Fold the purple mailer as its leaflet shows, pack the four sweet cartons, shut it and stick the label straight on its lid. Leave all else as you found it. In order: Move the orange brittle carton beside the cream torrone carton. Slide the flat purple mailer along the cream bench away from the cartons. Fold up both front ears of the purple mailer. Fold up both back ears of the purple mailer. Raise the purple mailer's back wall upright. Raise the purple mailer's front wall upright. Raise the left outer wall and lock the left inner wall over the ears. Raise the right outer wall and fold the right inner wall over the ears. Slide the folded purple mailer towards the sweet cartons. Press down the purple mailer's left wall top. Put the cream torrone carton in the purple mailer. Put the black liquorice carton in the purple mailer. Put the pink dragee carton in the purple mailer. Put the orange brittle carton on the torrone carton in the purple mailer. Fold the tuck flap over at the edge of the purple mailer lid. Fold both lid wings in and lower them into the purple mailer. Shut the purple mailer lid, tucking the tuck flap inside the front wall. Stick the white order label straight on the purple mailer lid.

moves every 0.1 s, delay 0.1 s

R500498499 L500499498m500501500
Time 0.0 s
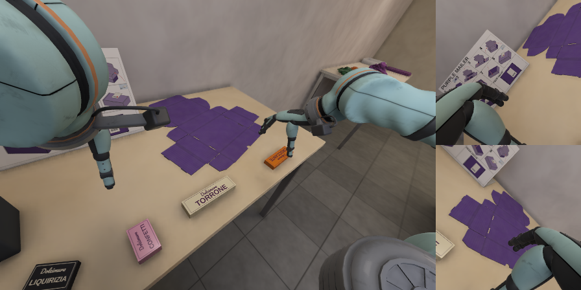C541 R548566333500600500445500584081t513490603i518589604m503590605e620526268 L461556294500600500555500417080t513510603i518411604m503410605e414500231 E466528

R507505507500499500500t500505501i500495501m500495500 L486503495503503500500t500494501i500506501m500506500
R519517519500497500500 L466509489507508501500t500489501i500511501m500512500
R526524527501496500500i500495501m500495500 L452514485509510501500t500492501i500512501m500512500
R527525529501496500500t500502500m500499500 L449516484509510501500t500495500i500504500m500505500
R528525530501496499500t500510501i500494501m500498500e499507512 L450516484509511501500t500495500i500503500m500504500
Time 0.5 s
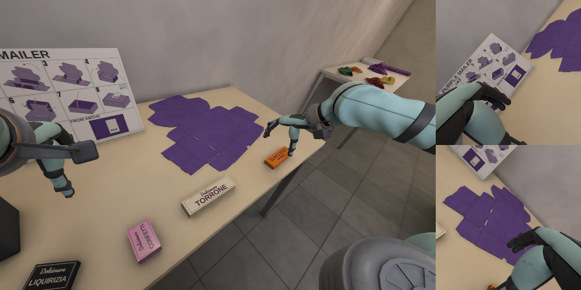C541 R557574342499600500441500581077t513495604i518584605m503585605e621526269 L446561290500599511545510411066t513501605i518422606m503422605e400507221 E466528

R530525530501496499500t500502500i500498500m500497500e498508515 L451515484509511501500t500489501i500505501m500503500
R530525530500497500500t500508501i500496500e497507518 L451515485509511501500t500498500i500502500m500502500
R529525529501497500500t500497499i500502499 L450515485509511502500t500493500i500504500m500503500
R529525529501496499500t500497500 L450515484509510502500t501485499i500509500m500506500
R529525530501496499500 L450516484509510501500t500499500i500499500m500501500
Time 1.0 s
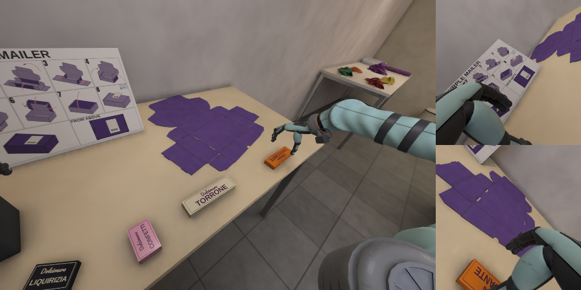C541 R573589359499600500435500576068t513500605i518580605m503582605e620530276 L418570283501596528525526407055t513493605i518427606m504425605e382526190 E466528

R521517523t500498500 L463511489507508501500t500506500m500498500
R509506510501499499500 L484504495i500494499
L497499498501501500500
R501499499 L501498499
hold
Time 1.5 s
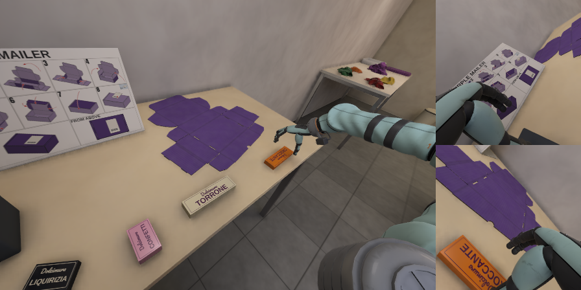C541 R580596367500600500433500574072t513497605i518582605m503582605e617532284 L406574279503594535516534407058t513496605i518425605m503425605e382531173 E466528

hold
hold
hold
R499496498 L501498499
hold
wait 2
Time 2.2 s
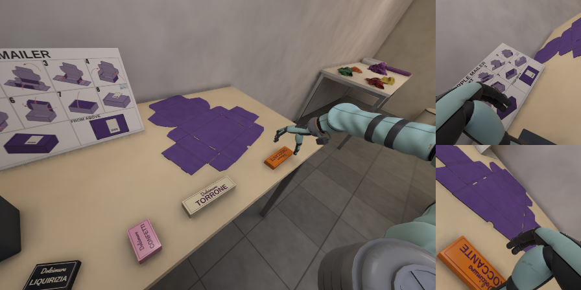C541 R580595367500600500433500574072t513497605i518582605m503582605e617532283 L406574279503594535516534407059t513496605i518425605m503425605e382531173 E466528

R499509499t500504500i500494500m500495500
R499520499
R499522499t500504500i500494500m500495500
R499520499t500504500i500494500m500495500
R500519499t500504500i500494500m500495500
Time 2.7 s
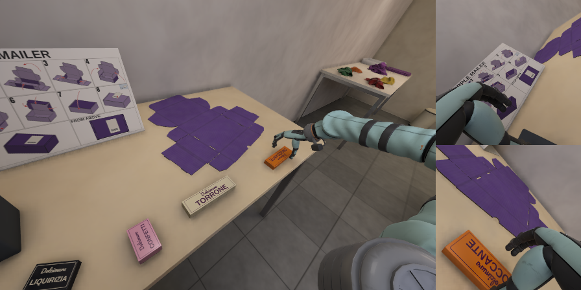C541 R580602367500600500433500574063t513501605i518576605m504577605e616532286 L406574279503594535516534407059t513496605i518425605m503425605e382531173 E466528

R500517499i500494500m500495500
R501509499500500500500t500504500i500494500m500495500
R500501499i500495500m500495500
Rt500504500i500495500m500495500
Rt500504500i500495500m500495500
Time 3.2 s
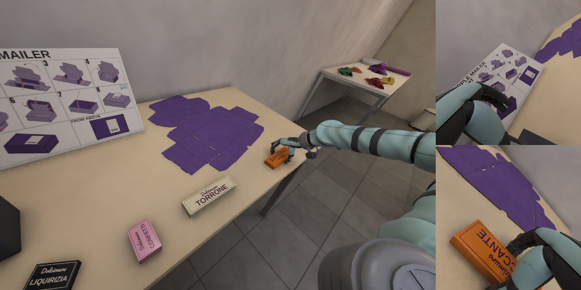C541 R580610367500600500433500574052t513505605i518568605m504571605e615532289 L406574279503594535516534407059t513496605i518425605m503425605e382531173 E466528

Ri500495500m500495500
Rt500504500i500501500m500495500
Rt500504500m500495500
Rt500499500i500502500m500495500
Rt500501500i500499500m499500500
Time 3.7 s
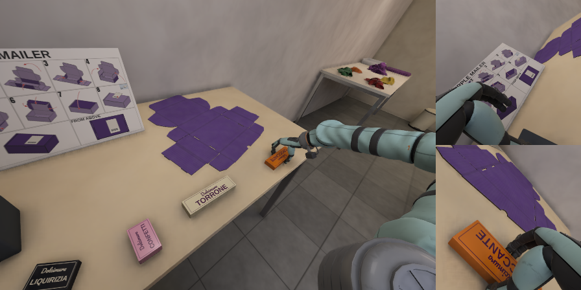C541 R580610367500600500433500574044t513508605i518565605m504564605e615532289 L406574279503594535516534407059t513496605i518425605m503425605e382531174 E466528

Rt500506500i500495500m500499500
Rt500511499i500493499m500499499
Rt501512499i500493499m500497499
Rt501513499i500493499m500495499
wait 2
R500486499
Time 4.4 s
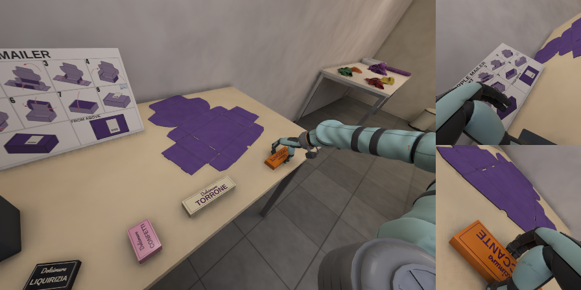C541 R580610367500600500433500574041t513510605i518563605m503563605e615532289 L406574279503594535516534407059t513496605i518425605m503425605e382531174 E466528

R499472498
R493464495 L500498498
R484465491e505500490
R470476486500499500500
R458490482500498501500
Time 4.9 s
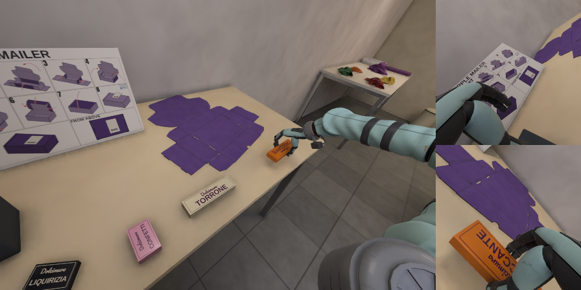C541 R576597365500600500433500574040t513510605i518563605m503563605e617532284 L406574279503594535516534407059t513496605i518425605m503425605e382531173 E466528

R453497479500498501500
R452499477
R451498477500498500500
R451498477
R451498477499498501500
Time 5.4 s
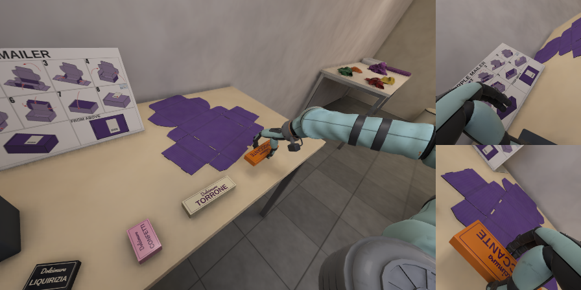C541 R551595354501600501430500572040t513510605i518563605m503563605e615529286 L406574279503594535516534407059t513496605i518425605m503425605e382531173 E466528

R451498478
R452499478500499500500
R452499478500498500500
R452498477
R452498477500499501500t499512499e469501532
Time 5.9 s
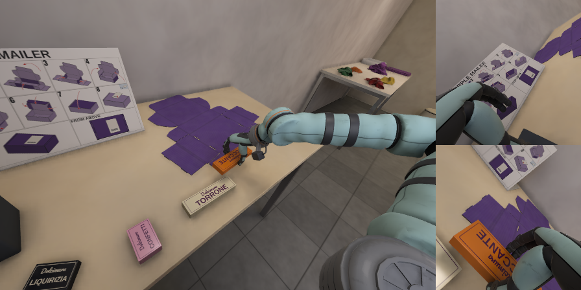C541 R524595343501600500428500569040t513510605i518563605m503563605e607529299 L406574279503594535516534407059t513496605i518425605m503425605e382531173 E466528

R452498478500498501500e463499532
R451498478
R452499478500499501500
R452498478500498501500
R452498477
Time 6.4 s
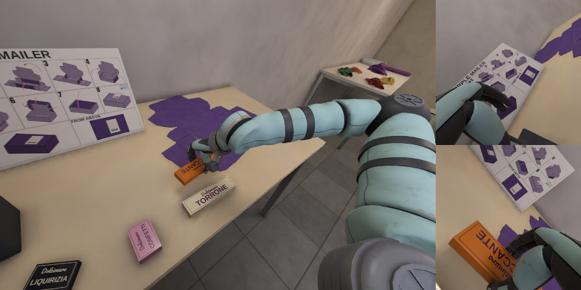C541 R497595331500600500426500568040t512510605i518563605m503563605e586530316 L406574279503594535516534407059t513496605i518425605m503425605e382531173 E466528

R454499478500498500500
R461504481e453502513
R469511485t501512499i499493499e460505509
R483521491500499501500
R495529497
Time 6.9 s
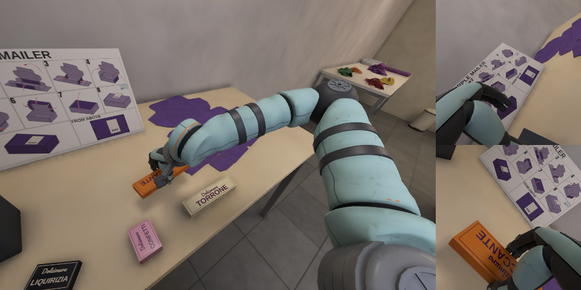C541 R474598320501600500424500565040t512510605i518563605m503563605e561532325 L406575279503594535516534407059t513496605i518425605m503425605e382531173 E466528

R501525499
R502517499
R501508499
hold
hold
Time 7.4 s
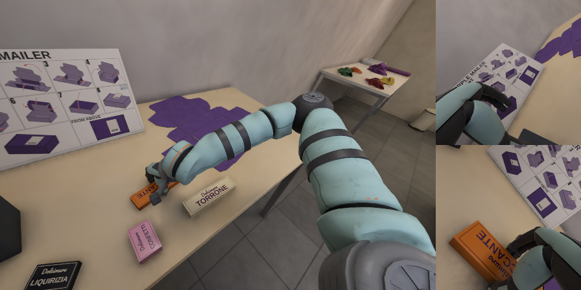C541 R472610319500600500424500565040t512510605i517563605m503563605e557539327 L406575279503594535516534407059t513496605i518425605m503425605e382531173 E466528

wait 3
Rt501506500i500496500m500497500
Rt499500500i500499500m500499500
Rt500499500i500501500m500501500
Rt500499500i500502500m500502500
Rt500499500i500503500m500503500
Rt500498500i500503500m500504500
Rt500493500i500512500m500512500
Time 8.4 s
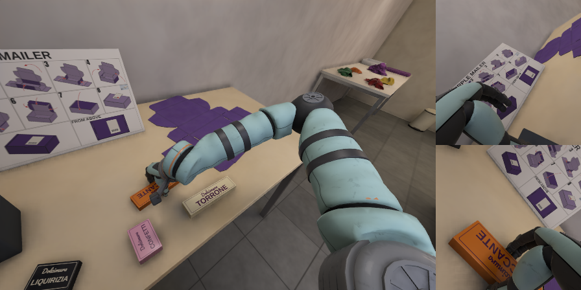C541 R472610320500600500424500565045t512507605i517565605m503565605e557539327 L406575279503594535516534407059t513496605i518425605m503425605e382531173 E466528

Ri500512500m500514500
Rt501497499i500511499m501513499
Ri500503499m501509499
R502490499m500502500
R503474498i500498500m500497500
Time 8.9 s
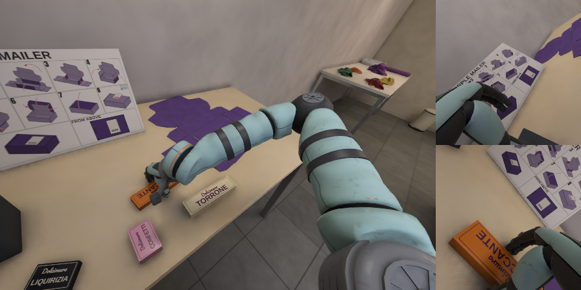C541 R472610320500600500424500565064t513503604i517577605m504581605e557539327 L406575279503594535516534407059t513496605i518425605m503425605e382531173 E466528

R504467501501499502500m500495501
R506471509503497506500
R508479517504496511500
R509488523505495515500m500499500
R510493526507494516500
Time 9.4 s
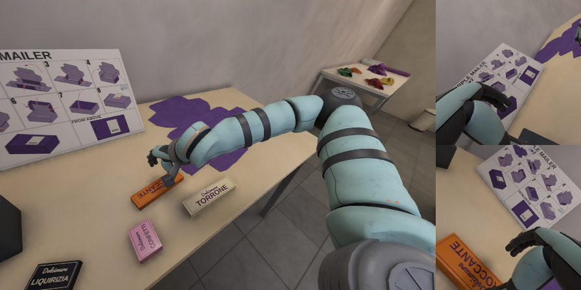C541 R475596325487599504422487561061t513503604i517576605m504576606e567534325 L406575279503594535516534407059t513496605i518425605m503425605e382531173 E466528

R511494527507493517500
R509495520505494513500
R505497508503497506500
hold
hold
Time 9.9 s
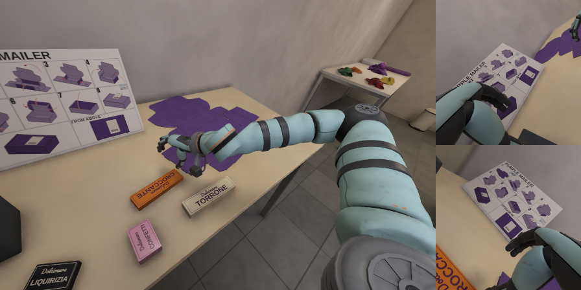C541 R478594335466594511421466552060t513503604i517576605m504576605e582539320 L406575279503594535516534407059t513496605i518425605m503425605e382531173 E466528

R500499499
Re501509501
Re504522501
Re504528501
Re504530500
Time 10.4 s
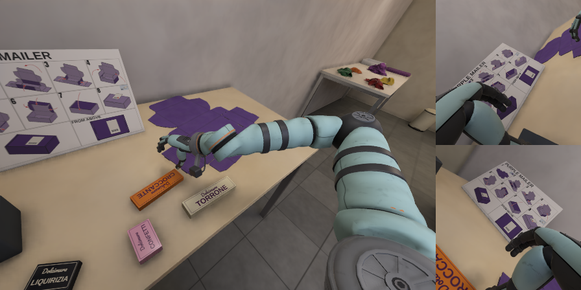C541 R478594335467594511421466552060t513503604i517576605m504576605e583544321 L406575279503594535516534407059t513496605i518425605m503425605e382531173 E466528

Re503533499
R500498499e501536498
Re499540497
Re497544495
Re494549493
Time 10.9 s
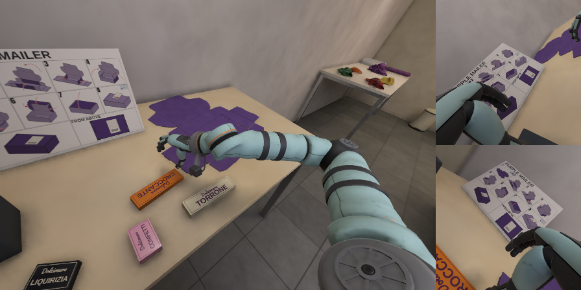C541 R478594335467594511421466552060t513503604i517576605m504576605e585561319 L406574279503594535516534407059t513496605i518425605m503425605e382531173 E466528

Re489552490
Re484554486
Re478555482
Re471555479
Re464552475
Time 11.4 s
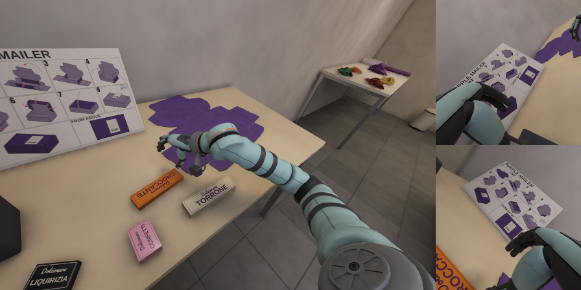C541 R478594335467594510421466552060t513503604i517576605m504576605e579589313 L406574279503594535516534407059t513496605i518425605m503425605e382531173 E466528

Re466540477
R500498499
hold
hold
hold
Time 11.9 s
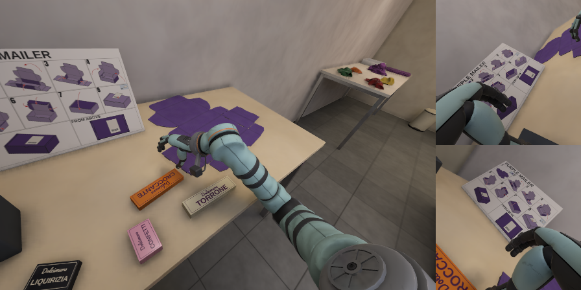C541 R478594335467594511421466552060t513503604i517576605m504576605e568606304 L406574279503594535516534407059t513496605i518425605m503425605e382531173 E466528

hold
Le497511502
Le496517503
Le495521502
Le495523503
Re498502501 Le495526503
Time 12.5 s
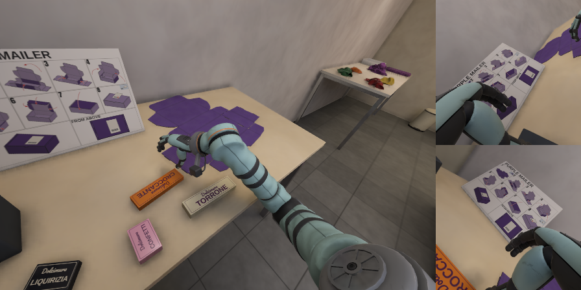C541 R478594335467594511421466552060t513503604i517576605m504576605e568606304 L406574279503594535516534407059t513496605i518425605m503425605e381537173 E466528

Le496530505
Le497535507
Le498541509
Le500547511
Le503552516
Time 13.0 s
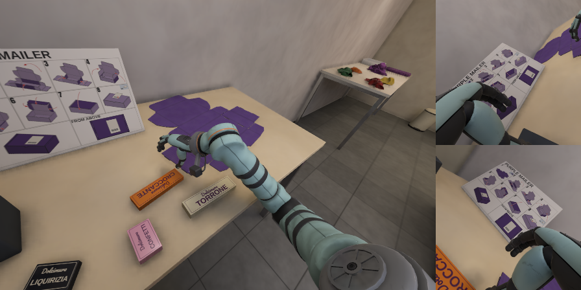C541 R478594335467594511421466552060t513503604i517576605m504576605e567606304 L406574279503594535516534407059t513496605i518425605m503425605e379554175 E466528

L501498500e507555520
Le512555524
Le518554528
L501498499e522551532
Le517533524
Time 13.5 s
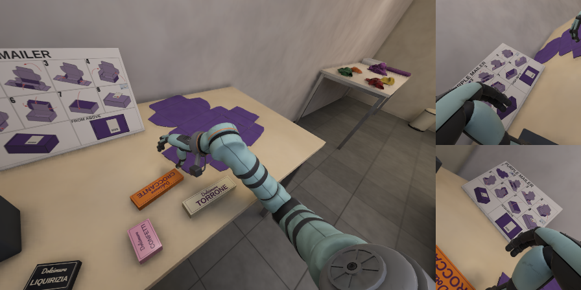C541 R478594335467594511421466552060t513503604i517576605m504576605e567606304 L406574279504594535516534407059t513496605i518425605m503425605e384583186 E466528

hold
hold
hold
R501497499 L501497499e499496499
R501490499e509482505 L501490499e491474487
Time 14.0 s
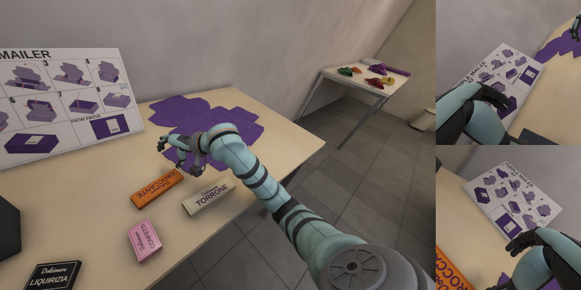C541 R478594335467594511421466552060t513503604i517576605m504576605e567606304 L406574279503594535516534407059t513496605i518425605m503425605e388591191 E466528

R501480499501501501500e517463508 L502480498501500500500e488451477
R502473498e518453507 L502473497e491442476
R502471497e515452506 L502471497501500500500e494443481
R501474499e510457504 L501474499e498451487
R500480501e507464500 L499479501e501461491
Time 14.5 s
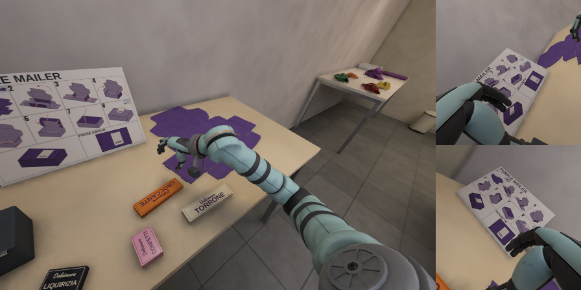C539 R474594340466593512422465552060t513503604i517576605m504576605e571597314 L403574283502593536517535408059t513496605i518425605m503425605e380576186 E466528

R499482501e506466499 L499482501e502465493
R500484500e506467499 L500484500e502466493
R501489499499500499500e506471497 L501489500499500500500e503471494
R501497499e503483499 L500497500e501483497
R500501500e501494501 Le500494499
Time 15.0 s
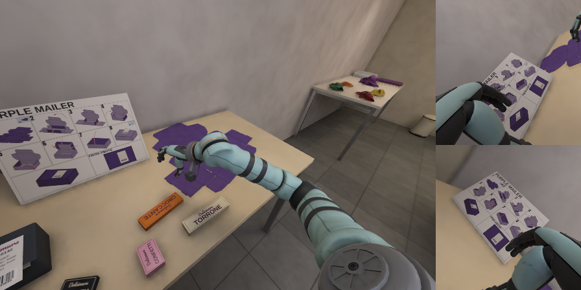C536 R469599347466594511421466551060t513503604i517576605m504576605e570593320 L398580290502594535517534408059t513496605i518425605m503425605e377570187 E466528

hold
hold
R501497499
E504502
E524510
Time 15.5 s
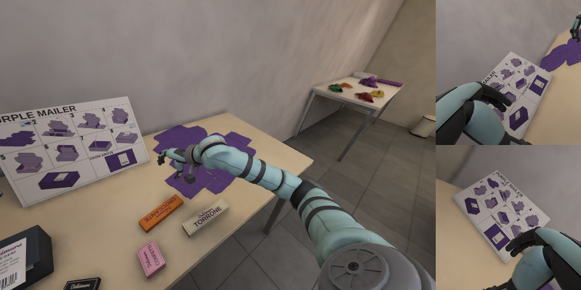C536 R468601347467594511421466552060t513503604i517576605m504576605e571592320 L398581290502594535517534408059t513496605i518425605m503425605e377569186 E466528

E555522
E586535
E604543
E603542
E582534
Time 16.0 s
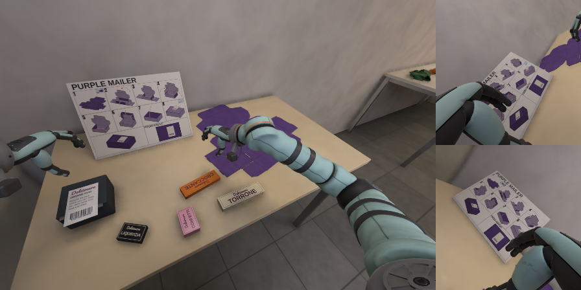C544 R507597352472594520441466573060t513503604i517576605m504576605e596588296 L422577319513594533489534407059t513496605i518425605m503425605e371566227 E484535

hold
hold
hold
hold
hold
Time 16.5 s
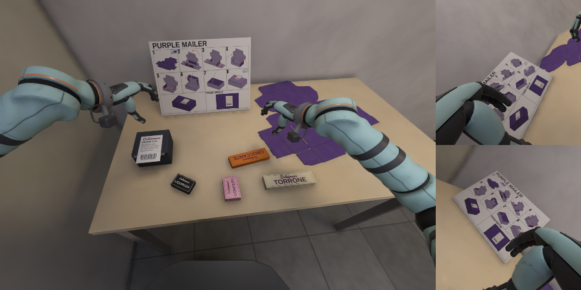C551 R541594347478594527463466587060t513503604i517576605m504576605e612585268 L451574339521594528463534413059t513496605i518425605m503425605e376563264 E500542

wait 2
B500499500
B500495501
B501489502
L503498498500500500500 B502481504
L504498499 B503474505
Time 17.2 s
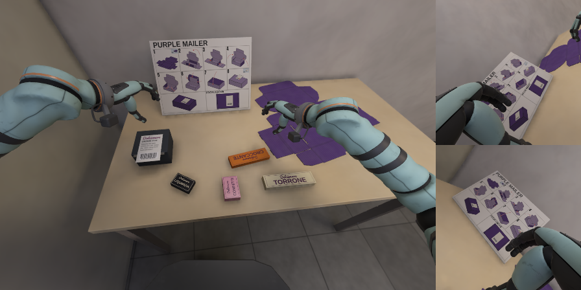C552 R542594347479594527463466587060t513503604i517576605m504576605e613585268 L452575339522593528463534414059t513496605i518425605m503425605e378563264 E500542

B503467506
B504461507
B505455509
B505450510
B505445511
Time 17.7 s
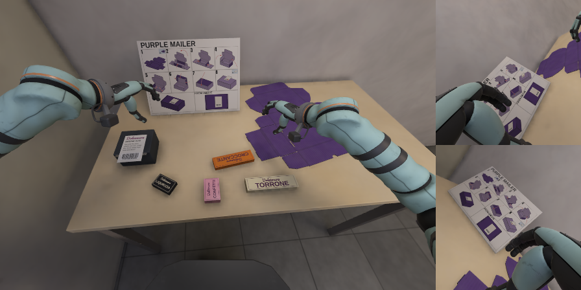C552 R542594347478594527463466587060t513503604i517576605m504576605e613585268 L452574339522594528463534414059t513496605i518425605m503425605e377563264 E500542

B506441511
B507437512
B507434513
B507431513
B507430513
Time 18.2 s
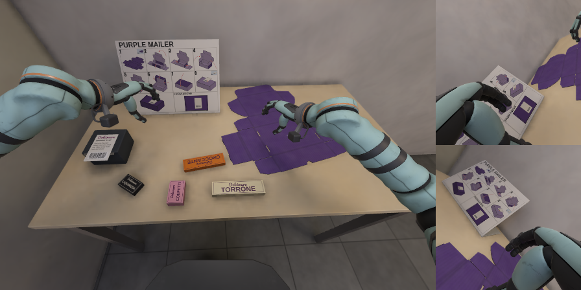C552 R542594347478594527463466587060t513503604i517576605m504576605e612585268 L452575339522594528463534414059t513496605i518425605m503425605e377563264 E500542

B507430514
B508430514
B508430513
B507432513
B506435513
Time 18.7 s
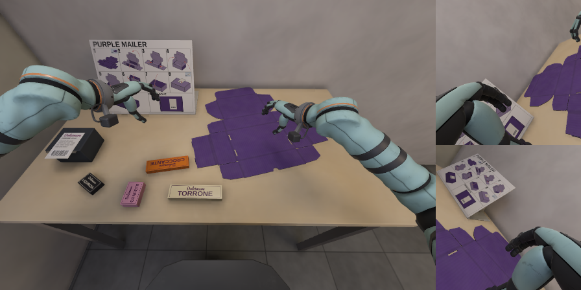C552 R542594347478594527463466587060t513503604i517576605m504576605e612585268 L451574339522594528463534414059t513496605i518425605m503425605e376563264 E500542

B506438512
B506441511
B506446510
B506451510
B505456509
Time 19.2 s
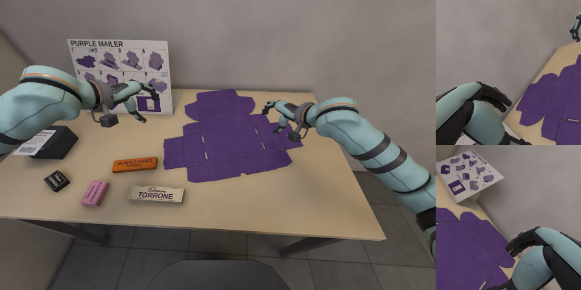C552 R541594347478594527463466587060t513503604i517576605m504576605e611585268 L451574339522594528463534414059t513496605i518425605m503425605e376563264 E500542

B504462507
B503468506
B502475505
B501482503
B501489502
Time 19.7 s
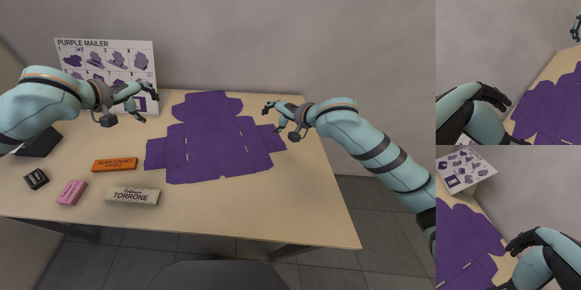C552 R541594346478594527463466587060t513503604i517576605m504576605e611585268 L451574338522594528463534414059t513496605i518425605m503425605e375563263 E500542

hold
hold
hold
hold
hold
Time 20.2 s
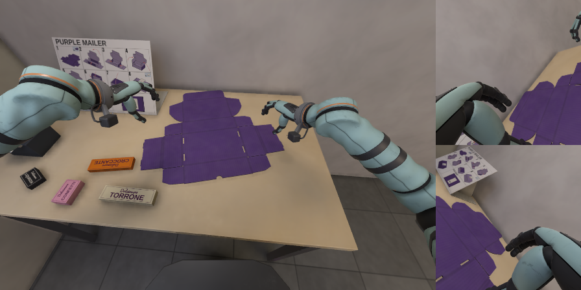C552 R542594346478594527463466587060t513503604i517576605m504576605e612585268 L451575339522594528463534413059t513496605i518425605m503425605e377563264 E500542

R501500502 L501501501
R500506519501501501500 L497514514501501500500
R499513536502502501500 L492529528502502499500
R498516544503503501500 L490536534502502498500
R498516545503503501500 L490536535503502499500
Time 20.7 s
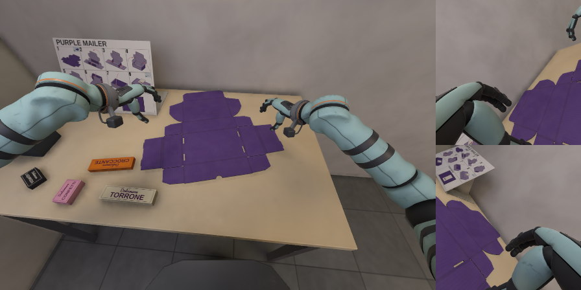C551 R541598355478593529465465587060t513503604i517576605m504576605e608587271 L450581345523593528462535415059t513496605i518425605m503425605e378568265 E500542

R498516545503503501500 L491536534503502499500
R499516544503503500500 L492535533503502499500
R499516544504503500500 L492536533503502499500
R499517543504503501500 L491537532503502499500
R499523535 L492540527
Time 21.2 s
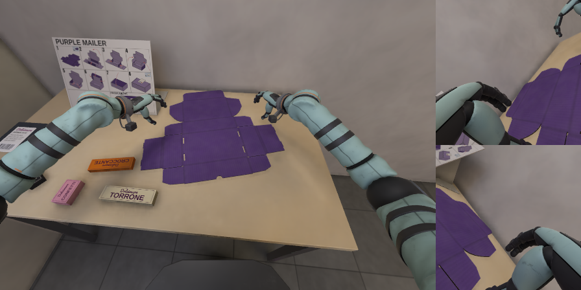C552 R540607380478591534470461587060t513503604i517576605m504576605e594588282 L445602364527591531459540418059t513496605i518425605m503425605e386580269 E500542

R499527524502502500500 L494539520502500500500
R500518512 L497523510502500500500
L500506502
R501498498
hold
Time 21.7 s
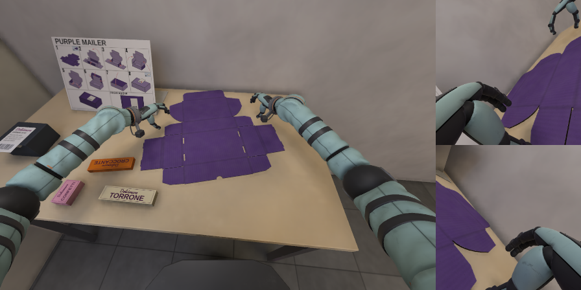C552 R540618392478590537472458586060t513503604i517576605m504576605e584587287 L442618373528590533458542419059t513496605i518425605m503425605e393586272 E500542

hold
hold
R500499499
L501497499
hold
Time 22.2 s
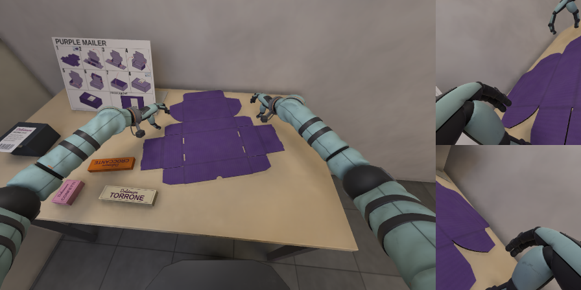C552 R540618392478590537472458586060t513503604i517576605m504576605e584587287 L442618373528590533458542419059t513496605i518425605m503425605e393586272 E500542

hold
hold
Le507508501
Le514518498
Le520524497
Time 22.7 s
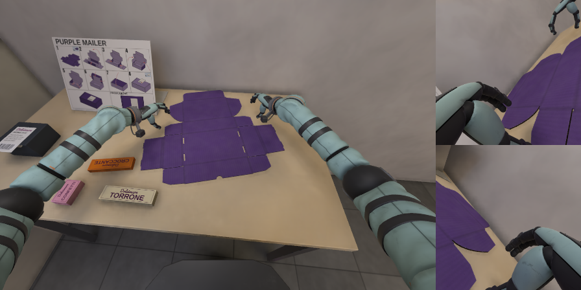C552 R540618392478590537472458586060t513503604i517576605m504576605e584587287 L442617374528590533458542420059t513496605i518425605m503425605e394587272 E500542

Le523525498
Le526524499
Le528522500
L500498499e522514501
Le511506502
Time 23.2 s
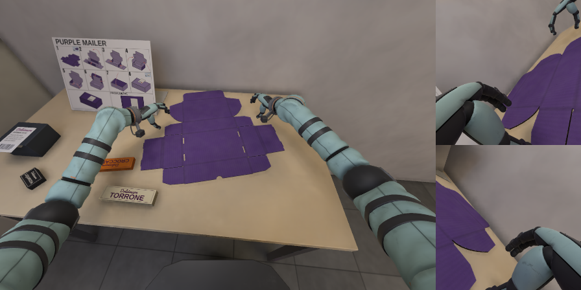C552 R540618392478590537472458586060t513503604i517576605m504576605e584587287 L442618374528590533458542420059t513496605i518425605m503425605e406600271 E500542

L500498499
hold
hold
hold
Re490507499
Re484513497
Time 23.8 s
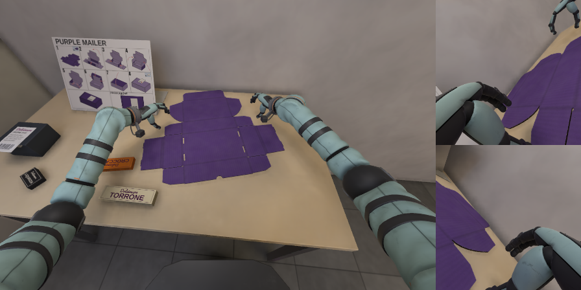C552 R540618392478590537472458586060t513503604i517576605m504576605e584587287 L442617374528590533458542419059t513496605i518425605m503425605e409602270 E500542

Re483513497
Re486509499
hold
hold
hold
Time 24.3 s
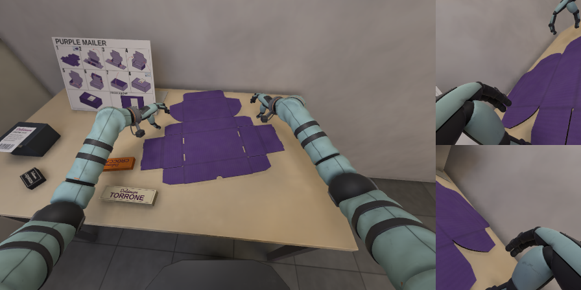C552 R540618392478590537472458586060t513503604i517576605m504576605e578593286 L442617374528590533458542419059t513496605i518425605m503425605e409602270 E500542

R499508498 L501508499
R498517498 L501517499
R498516499 L500517500
R499511499 L500513500
R500509498 L500509499
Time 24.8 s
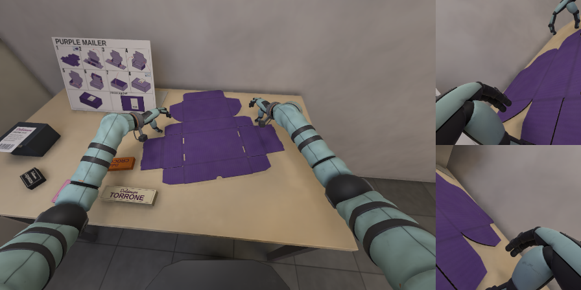C552 R539625392478590537472458586060t513503604i517576605m504576605e576594285 L442624374528590533458542420059t513496605i518425605m503425605e410603270 E500542

R500507498 L500507498
R500506498t500500501 L500506499
Rt500498501 Lt500503499
Rt500496501 Lt500505499
Rt500495500 Lt500506499
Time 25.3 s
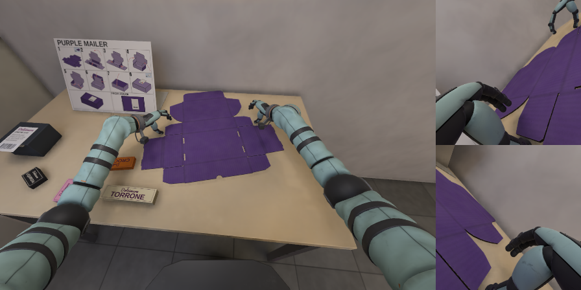C551 R539626393478590537472458586057t513507605i517576605m504576605e575594287 L442626375527590533458542419056t513493604i518425605m503425605e411604272 E500542

Rt500494500 L501504500t500506500
R498503498 L503501498t500506500
R497500494t500493500 L505498496t500507500
R495500492t501492500 L508498494t501508500
R496499489501500501500t502491499 L510498492t502507500
